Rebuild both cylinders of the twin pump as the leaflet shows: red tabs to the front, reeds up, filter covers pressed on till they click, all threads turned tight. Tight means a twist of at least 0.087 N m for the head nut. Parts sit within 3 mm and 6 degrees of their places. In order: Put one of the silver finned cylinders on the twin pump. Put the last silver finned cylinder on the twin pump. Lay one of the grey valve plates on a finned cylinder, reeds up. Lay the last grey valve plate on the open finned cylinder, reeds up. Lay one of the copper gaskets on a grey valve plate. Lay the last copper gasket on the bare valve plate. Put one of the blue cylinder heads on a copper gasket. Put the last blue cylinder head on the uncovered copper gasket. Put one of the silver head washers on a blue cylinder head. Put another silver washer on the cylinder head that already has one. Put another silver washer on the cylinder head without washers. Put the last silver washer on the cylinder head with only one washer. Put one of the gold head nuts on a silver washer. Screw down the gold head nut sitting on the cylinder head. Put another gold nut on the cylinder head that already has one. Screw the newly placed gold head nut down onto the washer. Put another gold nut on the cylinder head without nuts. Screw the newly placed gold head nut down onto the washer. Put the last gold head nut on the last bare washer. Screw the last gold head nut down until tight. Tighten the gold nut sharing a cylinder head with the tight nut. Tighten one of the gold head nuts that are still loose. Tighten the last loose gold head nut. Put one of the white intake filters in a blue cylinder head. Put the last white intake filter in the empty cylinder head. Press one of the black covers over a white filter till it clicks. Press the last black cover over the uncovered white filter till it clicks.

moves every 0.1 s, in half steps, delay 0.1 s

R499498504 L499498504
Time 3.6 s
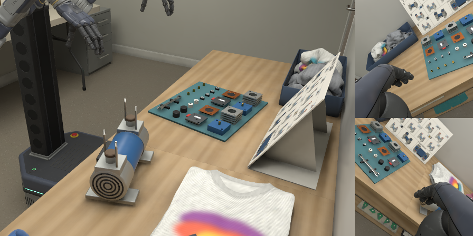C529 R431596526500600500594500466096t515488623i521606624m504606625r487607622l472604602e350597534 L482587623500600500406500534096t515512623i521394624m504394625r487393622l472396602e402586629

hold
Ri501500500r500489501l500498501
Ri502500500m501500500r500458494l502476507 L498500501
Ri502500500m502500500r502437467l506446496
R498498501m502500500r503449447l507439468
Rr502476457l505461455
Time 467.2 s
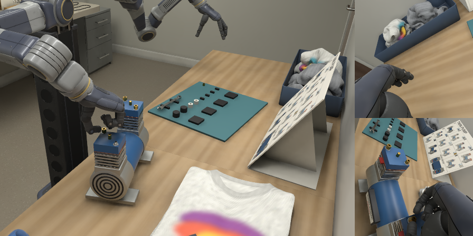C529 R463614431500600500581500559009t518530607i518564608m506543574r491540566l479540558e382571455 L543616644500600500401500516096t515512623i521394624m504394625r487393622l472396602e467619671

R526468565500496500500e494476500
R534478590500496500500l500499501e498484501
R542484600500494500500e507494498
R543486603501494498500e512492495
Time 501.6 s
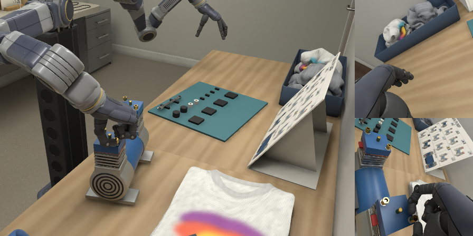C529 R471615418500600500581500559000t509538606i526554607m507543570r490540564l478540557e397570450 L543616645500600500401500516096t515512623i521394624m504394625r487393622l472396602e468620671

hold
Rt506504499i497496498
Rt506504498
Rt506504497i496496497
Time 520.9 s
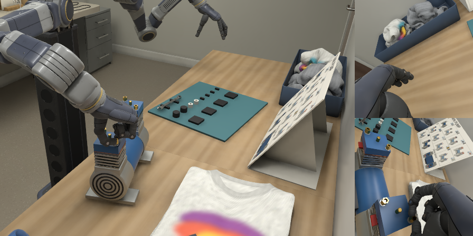C529 R471615418500600500581500559000t512537607i524555609m507544569r490541562l479541555e397570450 L543616645500600500401500516096t515512623i521394624m504394625r487393622l472396602e468620671

Rt506505497
Rt506505497i497495497
Ri498495497l500500501
Rt505506497r500500501
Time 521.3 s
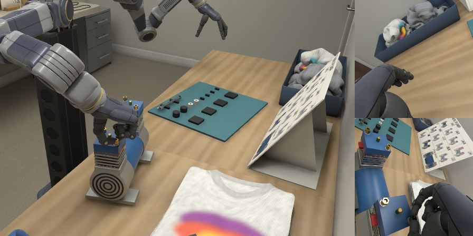C529 R472615418500600501581500559000t516536606i520556609m507544569r490541562l479541555e397570450 L543616645500600500401500516096t515512623i521394624m504394625r487393622l472396602e468620671

Rt502500499i499500499
Rt502498499i499503499
Rt501497499i499505499
Rt499498500i500504500
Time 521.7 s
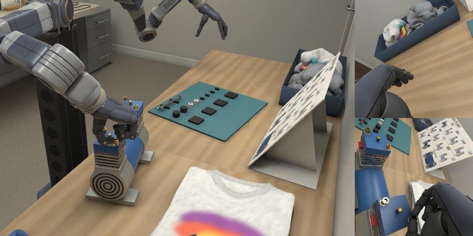C529 R471615418500600501581500559002t519534606i518558608m507544569r490541563l478541556e397570450 L543616645500600500401500516096t515512623i521394624m504394625r487393622l472396602e468620671

Rt495499500i504501500
Rt492501500i508498500
Rt491502500i509496500
Rt494503500i505496500
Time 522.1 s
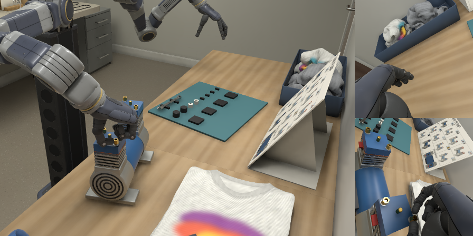C529 R471616418500600500581500559004t513534606i524560608m507544569r490541563l478541556e396570450 L543616645500600500401500516096t515512623i521394624m504394625r487393622l472396602e468620671

Rt499504500i500495499
Rt504507499i496493498
Rt505507498i495492497
Rt505505499i497495499
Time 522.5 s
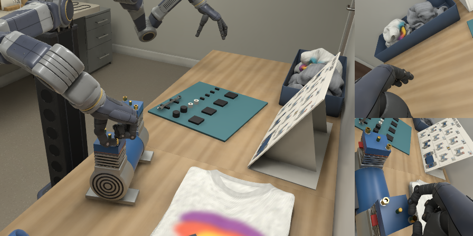C529 R471615418500600500581500559000t510537606i526554608m507544569r490541563l478541556e397570450 L543616645500600500401500516096t515512623i521394624m504394625r487393622l472396602e468620671

Rt505505498
Rt506505497i497496497
Rt506505497
Rt506505497i496496497
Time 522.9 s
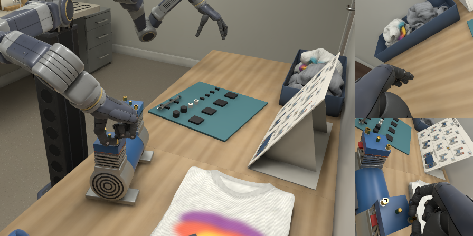C529 R472615418500600500581500559000t512537607i524555609m507544569r490541563l478541556e397570450 L543616645500600500401500516096t515512623i521394624m504394625r487393622l472396602e468620671

Rt506505497
Ri497495497
Rt505506497
hold
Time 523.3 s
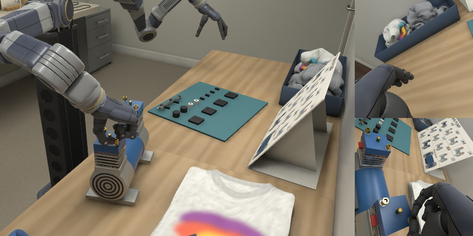C529 R472615418500600501581500559000t516536606i519556609m507544569r490541563l478541556e397570450 L543616645500600500401500516096t515512623i521394624m504394625r487393622l472396602e468620671

Rt502499499i499501499
Rt501497499i499504499
Ri500505499
Rt497498500i503503500
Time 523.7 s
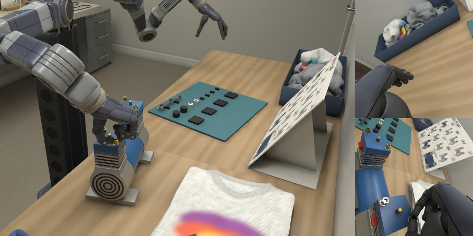C529 R471615418500600501581500559003t518534605i518559608m507545569r490541563l478541556e397570450 L543616645500600500401500516096t515512623i521394624m504394625r487393622l472396602e468620671

Rt493500500i507500500
Rt490501500i508497500
Rt492502500i506496500
Rt497504500i502495500
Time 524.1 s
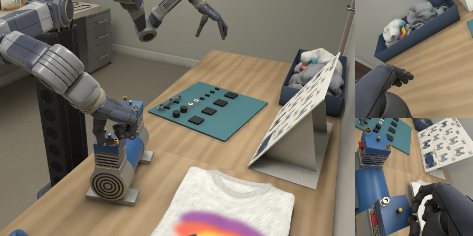C529 R471616418500600500581500559003t510534605i526559608m507545569r490541563l478541556e397570450 L543616645500600500401500516096t515512623i521394624m504394625r487393622l472396602e468620671

Rt503506500i498493499
Rt506508499i496492498
Rt506505499i496494498
hold
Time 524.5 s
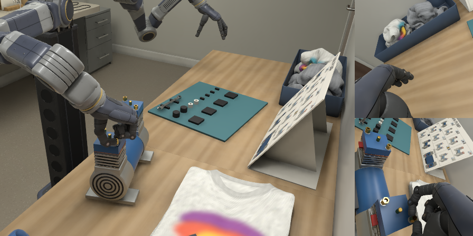C529 R471615418500600500581500559000t510538606i526553608m507545569r490541563l478541556e397570450 L543616645500600500401500516096t515512623i521394624m504394625r487393622l472396602e468620671

hold
Rt506505497i497496497
Rt506505497i496496497
Rt506505497
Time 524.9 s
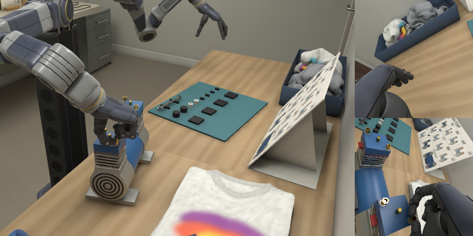C529 R472615418500600500581500559000t512536607i524555609m507545569r490541563l478541556e397570450 L543616645500600500401500516096t515512623i521394624m504394625r487393622l472396602e468620671

Rt506505497i497495497
hold
hold
Rt502499499i499501499
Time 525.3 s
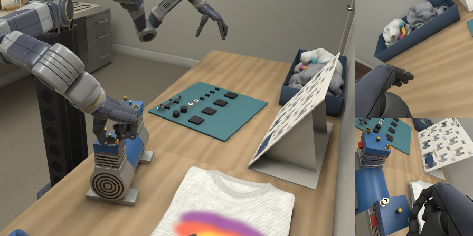C529 R472615418500600501581500559000t517536606i520556609m507545569r490541563l478541556e397570450 L543616645500600500401500516096t515512623i521394624m504394625r487393622l472396602e468620671

Rt502498499i499504499
Rt502497499i499505499
Rt499498500i501503500
Rt494499500i505501500
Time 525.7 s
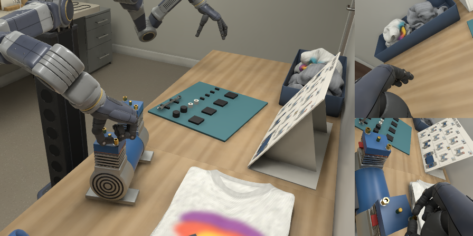C529 R471616418500600501581500559005t519533605i519560608m507545569r490541563l478541556e396570450 L543616645500600500401500516096t515512623i521394624m504394625r487393622l472396602e468620671

Rt491501500i508498500
Rt491502501i508496500
Rt495503500i504495499
Rt500505500i499494499
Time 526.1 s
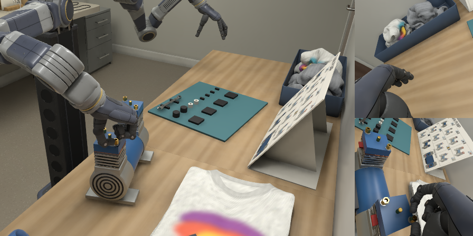C529 R471616418500600500581500559002t509534606i527558608m507545569r490541563l478541556e397570450 L543616645500600500401500516096t515512623i521394624m504394625r487393622l472396602e468620671

Rt504507498i495493498
Rt505507498i495493498
Rt505505498i497495498
Rt505505498i497495498
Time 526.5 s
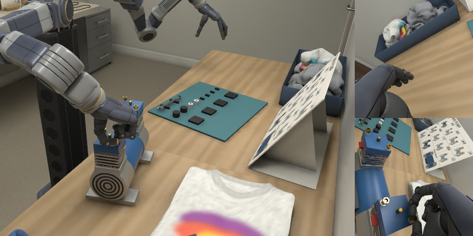C529 R471615418500600501581500559000t510537606i524554608m507545569r490541563l478541556e396570450 L543616645500600500401500516096t515512623i521394624m504394625r487393622l472396602e468620671

Rt505505498i497496497
Rt506505497
Rt506505497i497495497
Rt506505496
